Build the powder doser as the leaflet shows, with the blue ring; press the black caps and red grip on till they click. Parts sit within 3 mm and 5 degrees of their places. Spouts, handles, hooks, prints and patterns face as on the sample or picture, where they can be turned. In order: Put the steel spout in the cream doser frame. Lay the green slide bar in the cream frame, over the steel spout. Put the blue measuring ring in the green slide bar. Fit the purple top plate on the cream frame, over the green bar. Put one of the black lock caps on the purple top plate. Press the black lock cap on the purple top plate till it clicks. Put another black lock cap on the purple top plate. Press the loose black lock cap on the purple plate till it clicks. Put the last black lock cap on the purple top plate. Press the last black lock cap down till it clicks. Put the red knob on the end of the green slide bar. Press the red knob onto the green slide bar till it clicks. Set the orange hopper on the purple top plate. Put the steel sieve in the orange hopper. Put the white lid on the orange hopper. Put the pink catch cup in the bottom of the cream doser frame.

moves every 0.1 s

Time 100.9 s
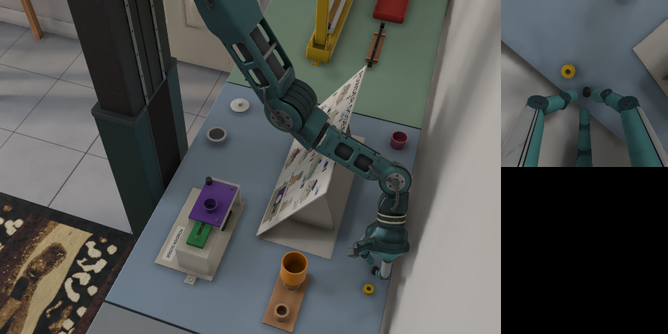C552 R574779395502600498507502600026t500478653i518510653m481511652e520697442

R502504503501494502500
R501504502501496501500
R501503501500498501500
R500502500500499500500
hold
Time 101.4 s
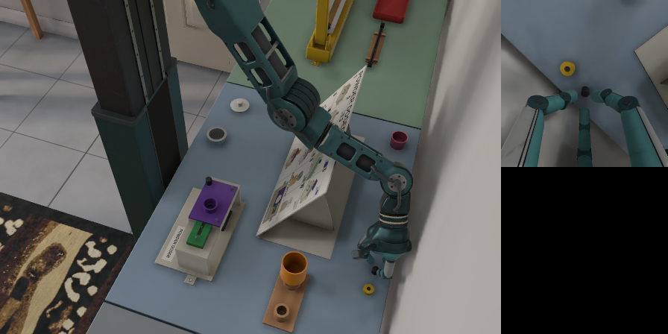C552 R575780396500600499499501600026t500478653i518510653m481511652e521697442

R500502500
hold
hold
hold
R499508500
R498515499501500500500t500503500i497498500m502499500
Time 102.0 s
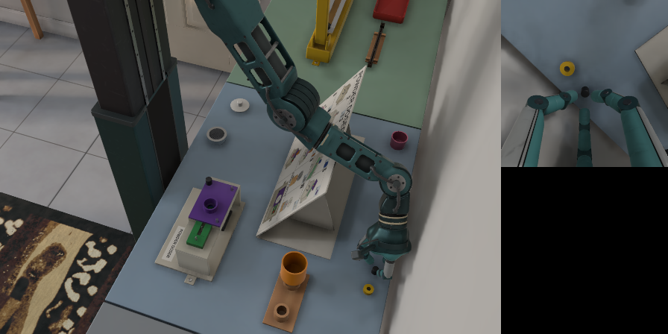C552 R575781396500600499499501600026t500478653i518510653m481511652e521696442

R498517499t500509500i495497500m507496500
R499515498t500506500
R499510499t500505500i495497500
Rt500501499i498499499m501499499
Rt500505497i493496496m506496496
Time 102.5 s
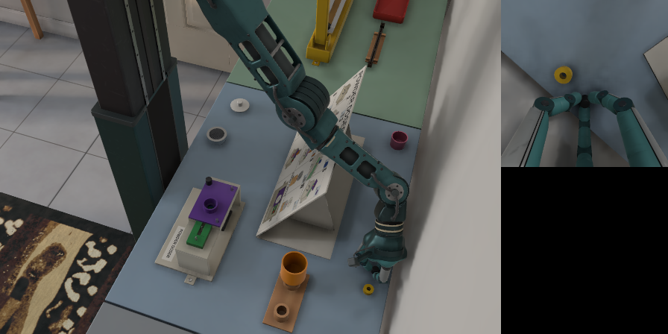C552 R574787396500600500499500600013t500485653i513508653m487507653e525693439

R500502500t500510495i487493492m512493493
Rt500513494i484491490m516491491
hold
Rm514492492
hold
hold
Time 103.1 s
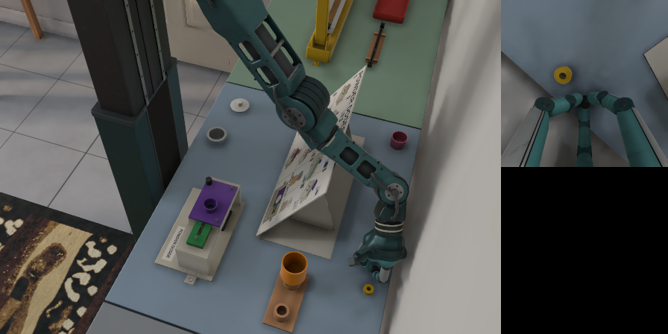C552 R574787396500600500499500600010t500487652i512507652m489506651e525693439

R501495500
R500488500500501500500
R498485500500504500500
R496484500500508499500
R495485500499513498500
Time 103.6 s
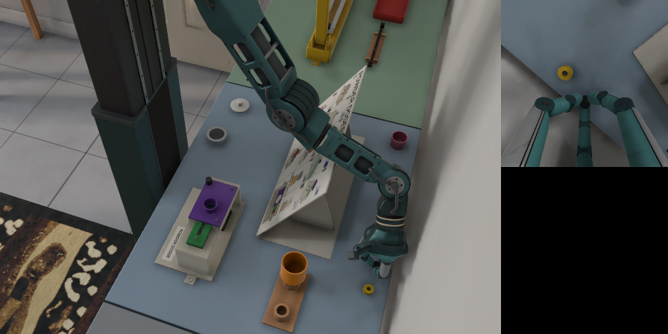C552 R573780396501600500505500600010t500487652i512507652m489506651e520697442

R493489501499517498500
R493493500500518498500
R493496500500518498500
R494497500500519498500
R493498500500519498500
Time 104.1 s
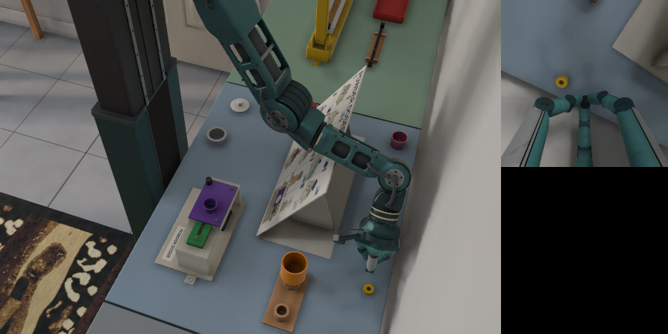C552 R569776396505600498538500593010t500487652i512507652m489506651e518699443

R493498500500518498500
R492499500501518498500
R492500500501518498500
R493500500501518498500
R493501501501518498500
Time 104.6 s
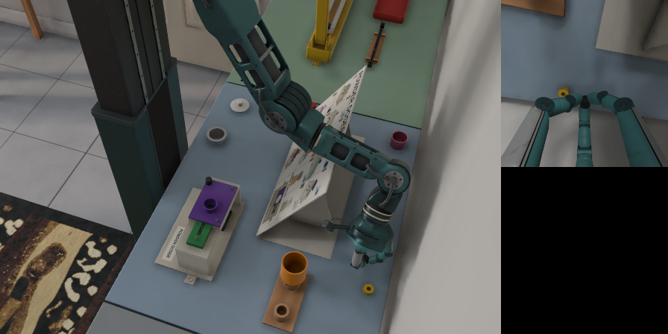C552 R565775396508600497567497575010t500487652i512507652m489506651e517699442

R493501500501518497500
R493501500501518497500
R493501500501518497500
R493501500502518497500
R492502500502518497500
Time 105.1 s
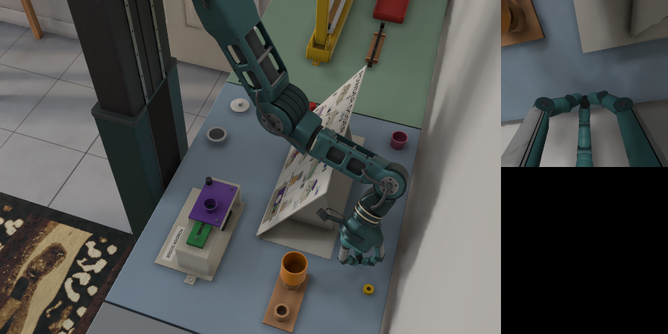C552 R562775396513599495587491548010t500487652i512507652m489506651e516699441

R493501499502519498500
R493501498502518498500
R494500497502518497500
R494500497502518497500
R495499497501518497500
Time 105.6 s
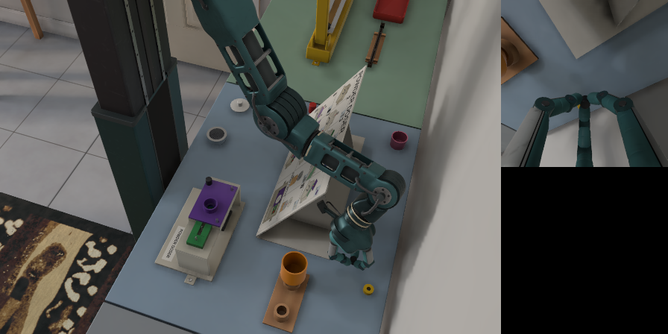C552 R558774395516599494598485515010t500487652i512507652m489506651e514699439

R495499495501518497500
R494499494502518496500
R495497493502518496500
R496497492502518497500
R497496491502518497500
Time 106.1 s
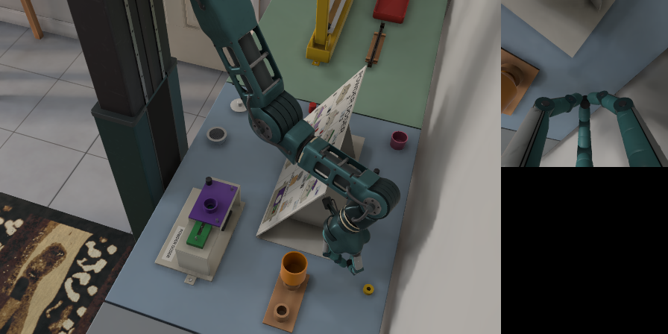C552 R555773392519598490596479481010t500487652i512507652m489506651e512699436

R497496490502518496500
R498495489502518496500
R498494487502518496500
R499494485502517496500
R499493484502518496500
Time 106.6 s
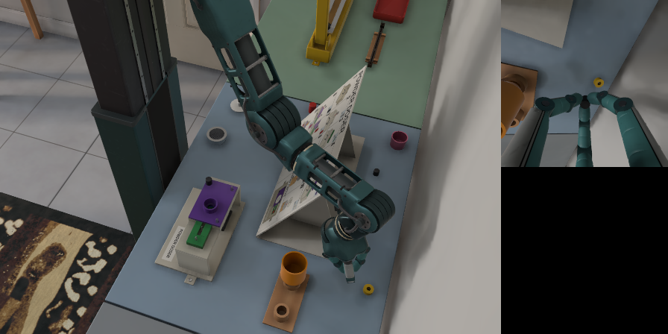C552 R554769385523596486582474449010t500487652i512507652m489506651e511698431

R500492483502518496500
R501490480501518496500
R502489478501518496500
R503488476501518495500
R504487473501517495500m513493492
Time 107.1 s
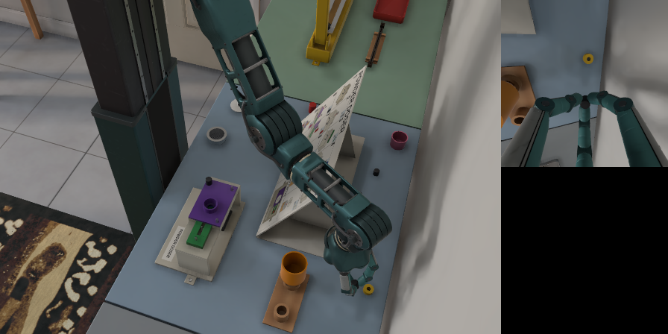C552 R555764376524595481561470426010t500487652i512507652m489506651e511694423

R505486471500517495500
R505484470500518495500
R503485473501518495500
R500486479502518495500
R496489487503518496500
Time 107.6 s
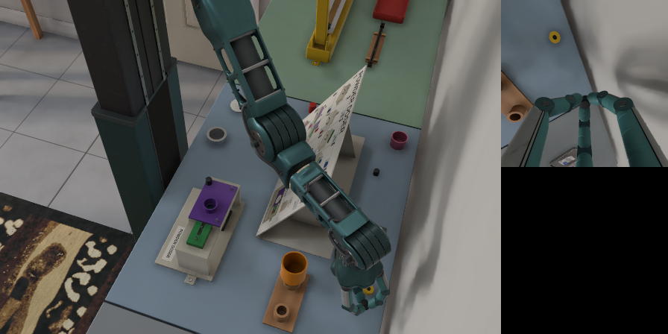C552 R556755360525593474527467409010t500487652i512507652m489506651e511687414

R493490494503517496500
R490492500504517496500
R488494504504517496500i484491491m513494493
R486496508505517496500
R484496511505518497500m513494493
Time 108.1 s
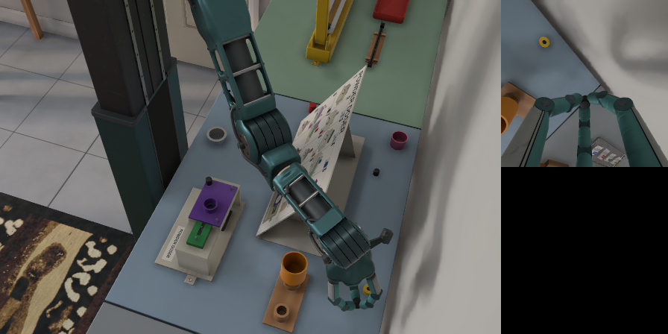C552 R551750360523593473494474404010t500487652i512507652m489506651e504692416

R482497514505518497500m513494493
R481498517505517497500m513494493
R480499519506517497500m514494493
R480499521506517498500m514494493
R478500523506517498500m514494493
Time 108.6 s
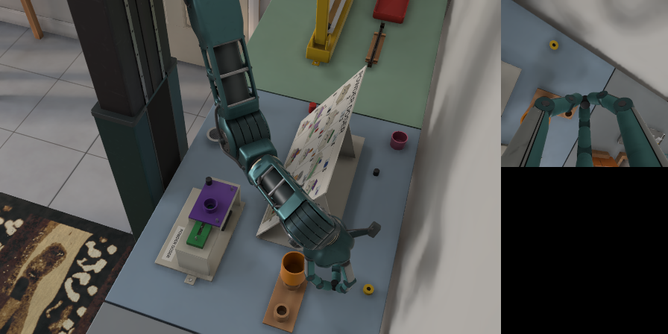C552 R541748368520595475464484408010t500487652i512507652m489507652e495701427

R477501525506517498500m514494492
R476501527506518499500m514494492
R476501528506518499500m514494492
R475502530506518499500m514494493
R477503529506516500500m514494493
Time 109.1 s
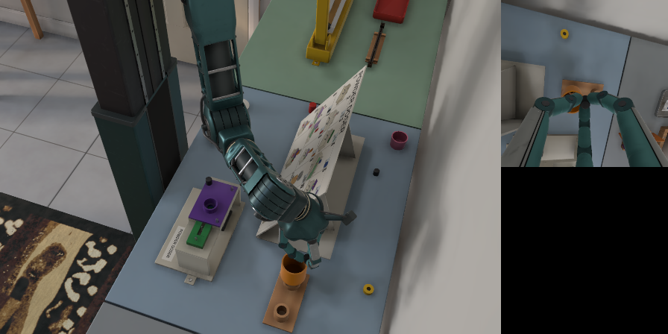C552 R527748385515597480433495426010t500487652i512507652m489506652e486709443

R486502518504510500500m514494493
Rm514494492
Rm514494492
Ri484492490m514494492
Rm514494492
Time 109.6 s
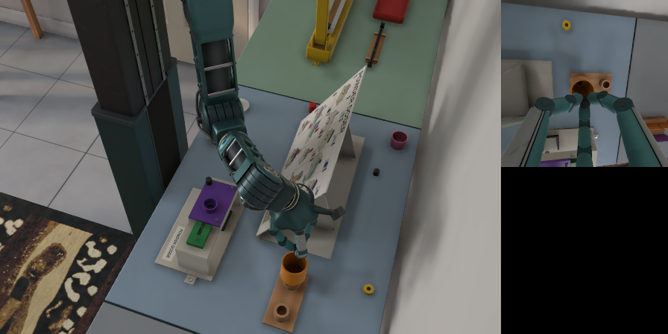C552 R524748389513598483427498432010t500487652i512507652m489506652e483710448

Rm514494493
R493502508501504500500i484492491m514494493
R483503521504511500500i484492491m514494493
R475503531505516500500i484492491m514494492
R472503535505518501500i484492491m514494492
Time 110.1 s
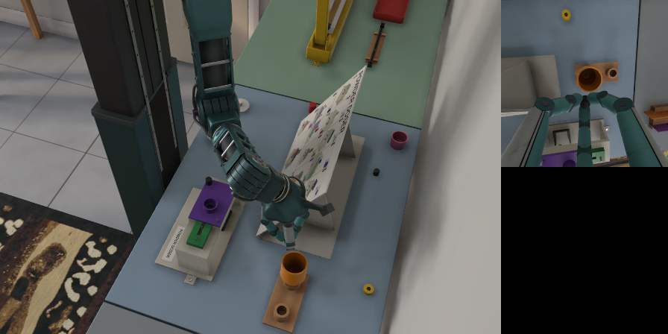C552 R519749395512598485420500440010t500487652i512507652m489507652e480711457

R472503537506518501500i484492491m514494492
R472504537506517501500i484492491m514494492
R472505537505517502500i484492491m514494493
R472505537505518502500i484492491m514494493
R473504536505517502500i484492491m514494493
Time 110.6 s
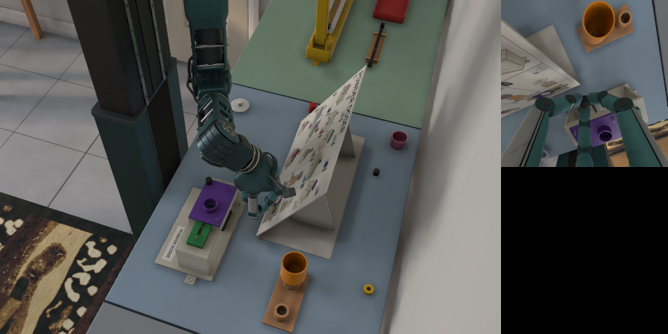C552 R502750417506600493404503473010t500487652i512507652m489507652e477710481

R475504534504515502500i484492491m514494492
R478504529504513503500i484492491m514494492
R481504525503511503500i484492491m514494492
R485504520503509502500t500512494i484492491m514494492
R488503517502507501500i484492491m514494493
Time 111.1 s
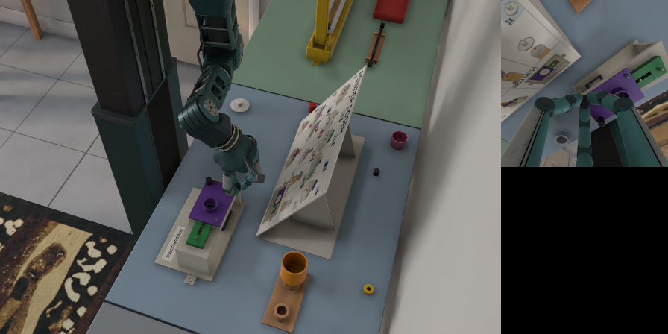C552 R492752432501600498400501495010t500487652i512507652m489506652e484705497

R491503512502505501500i484492491m514494493
R494502508501503501500i484492491m514494493
R496502504501502501500i484492491m514494492
Ri484492491m514494492
Ri484492491m514494492
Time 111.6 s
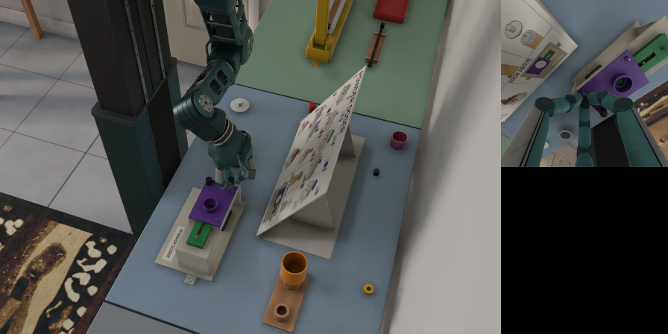C552 R488752437500600500400500503010t500488652i512507652m489506652e488703500

Ri484492491m514494492
Ri484492491m514494492
Ri484492491m514494492
Ri484492491m514494493
Ri484492491m514494493
Ri484492491m514494493
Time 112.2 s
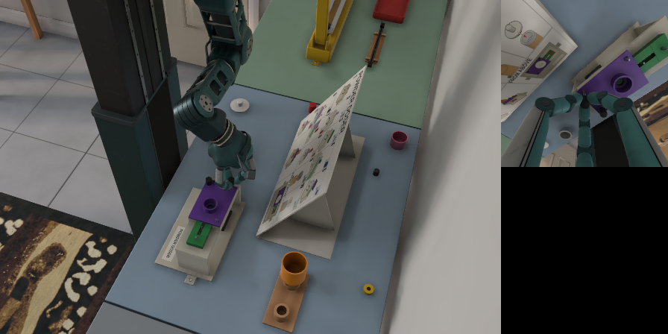C552 R488752437500600500400500502010t500488652i512507652m489507652e488703500

R500504500i484492491m514494492
R500509501i484492491m514494492
R500512502i484492491m514494492
R500512502i484492491m514494492
R500511501i484492491m514494492
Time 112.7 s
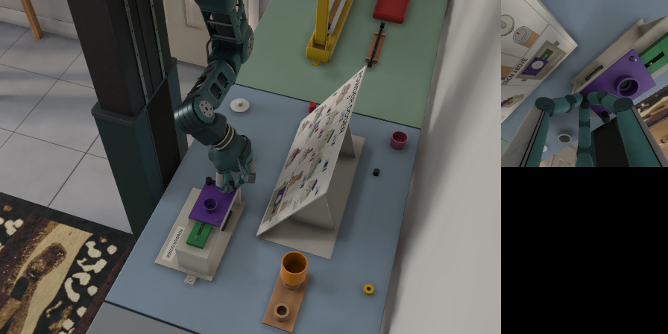C552 R488756437500600500400500502010t500488652i512507652m489506652e489703501

R500510500i484492491m514494492
R500508500i484492491m514494492
Ri484492491m514494493
R500502500i484492491m514494493
Ri484492491m514494493
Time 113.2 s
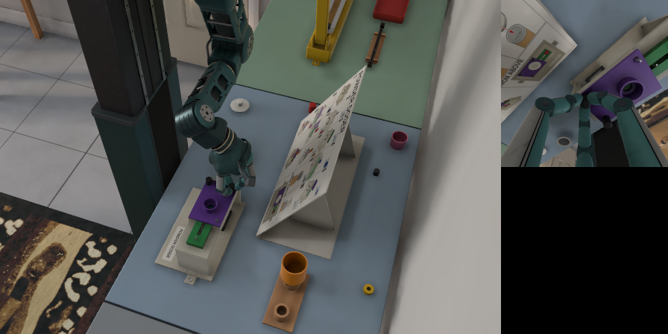C552 R488759437500600500400500502010t500488652i512507652m489507652e489703501

Ri484492491m514494492
Rt500506497i492496496m507497496
R500500500t500501500i499500500m501500500
Rt500499500i501500500m499500500
R500500500t500498500i501501500m499501500
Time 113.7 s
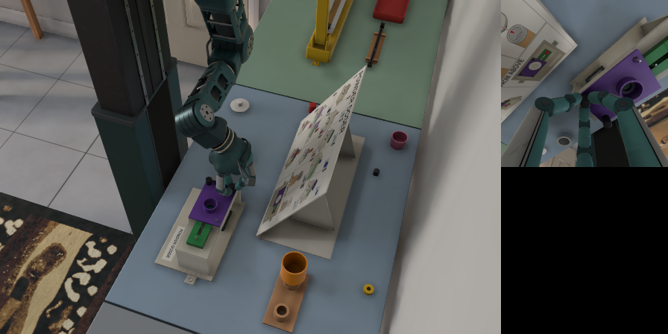C552 R488759437500600500400500502013t500486652i514508653m487507652e489703501

Rt500498499i501501499m498501499
R500500500t500498499i502501499
R500498500t500494500i506503500m494503500
R500495500t500494501
R499492500t500503501i497498501m502499501
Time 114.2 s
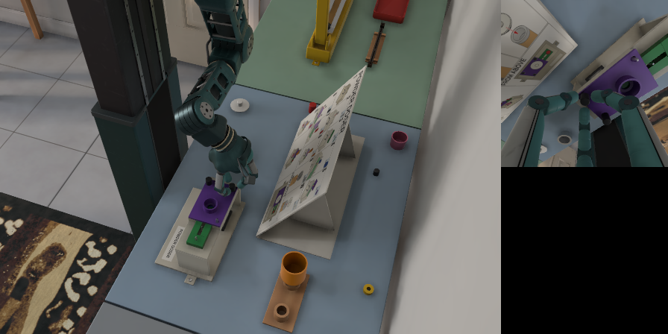C552 R488757437500600500400500502025t500480652i519511652m482510652e489703501

R499491499t500504501i496498501m503498501
R499493499t500505500i496497500
R500495500t500505500i494497500m505497500
R500498500t500505500m505497500
Rt500505500i495497500m505497500
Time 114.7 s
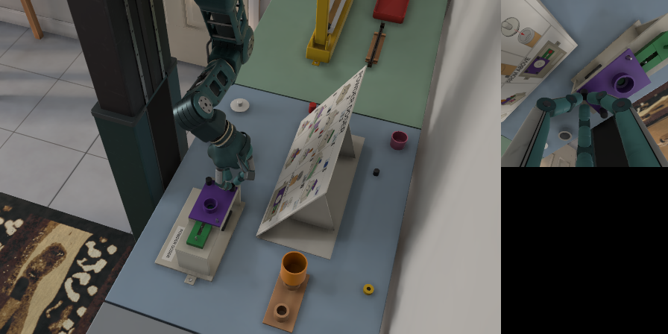C552 R488754437500600500400500502010t500488653i512507653m488507653e489703500

R500502499499500500500t500505500i494497500m505497500
Rt500505500i494497500m505497500
R500503500t500505500i494497499m505497499
Rt500515491i480489486m520489486
R500504500t500512494i485491490m515491491
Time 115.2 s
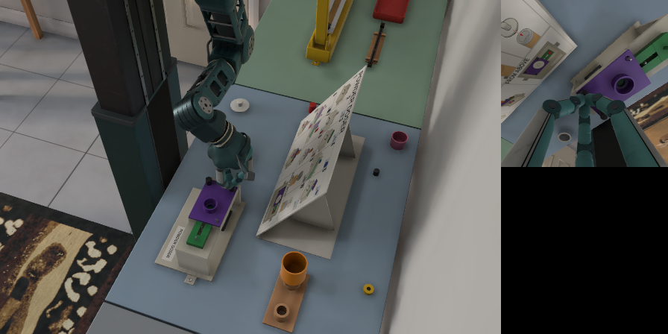C552 R488754437500600499400500502000t500493653i506503653m494504653e489703501

R500506500t500505498i494496497m506496497
R500508501
R500510501t500504498m505497497
R500513500
R501516500t500507496i490494494m509495496
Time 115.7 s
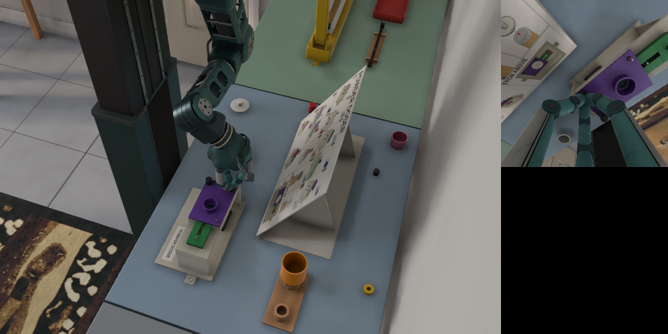C552 R487755437500600499400500502000t500492653i507504654m494504652e489703501

R501517500t500509496i488493493m510494496
R502517500t500510495i487493492m511493495
R501502498500500500500i486492491m512493494
Rt500512494i485491490m513492493
Ri486492491
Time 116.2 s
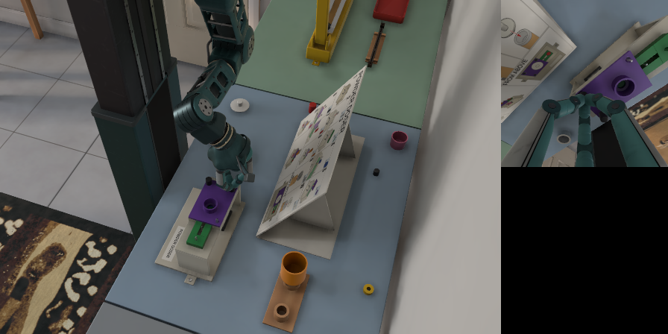C552 R488755437500600499400500502000t500493653i506504653m494503652e489703501

Rt500510495i487493492m511493494
Ri486492492m513493494
R501502500t500511494i485491491m513492492
R501501500t500512494i484491490m514492492
R501500500t500509495i488493492m510494494
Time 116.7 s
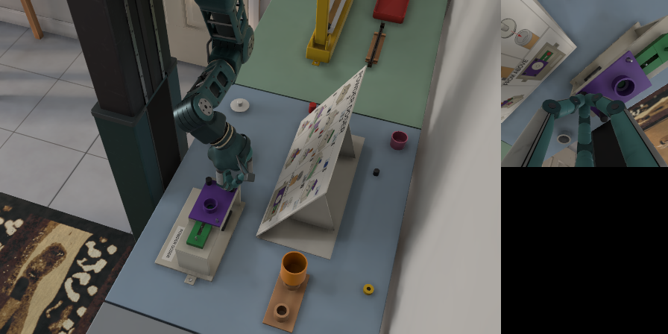C552 R488755437500600499400500502000t500493653i506504653m494503652e489703501

R501496501501500500500t500504498i494497497m504498498
R501491500502500500500t500503498i495497497
R506489493501499500500t500499498i499499497m500500498
R512489483499497499500t500491499i507504498m493504499
R521490472498495498500t500486500i512507499m488507500
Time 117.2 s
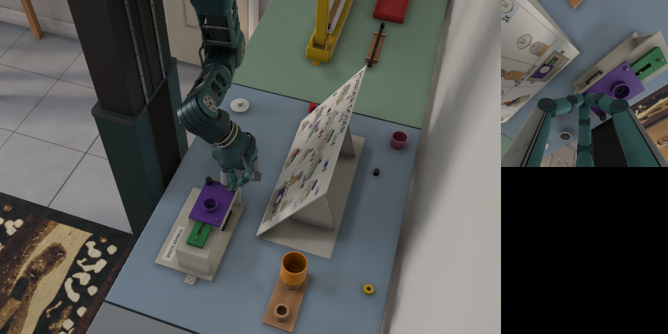C552 R491750434501600500400501500002t500490652i508505652m492504652e484705498

R528491463497494497500m488507501
R532491459497494496500
R533492458497494496500t500498500
R533493458496493496500m499500500
R532494458496493496500
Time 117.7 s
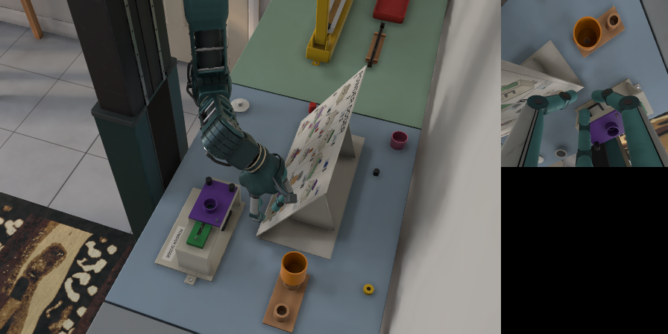C552 R507745412506600494401506488028t500478653i519511652m481511653e476711475

R532494458496493497500t500501500
R533494459496493497500i499500500m501499500
R534494460495492497500
R536494462495491497500
R540494466496489497500
